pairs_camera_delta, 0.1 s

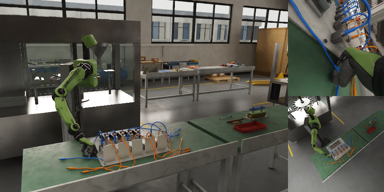R -366 415 1548, 5 97 -23, 100 -4 7, 8, tips 18 31 105, 18 64 107, 6 44 65, -10 42 58. Base. Camera 1629, 1 -97 -24

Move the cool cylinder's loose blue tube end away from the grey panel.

position x=-1 y=+3 z=+1 rotation rx=+0.0 ry=-0.1 rz=+0.0 grip=-8 thumb thumb_x=+0 thumb_y=+10 thumb_z=-3 index index_x=+2 index_y=-10 index_z=-4 middle middle_x=+0 middle_y=+0 middle_z=+5 ring ring_x=+0 ring_y=-1 ring_z=+4 | base forward=+0 left=+0 turn_left=+0.0
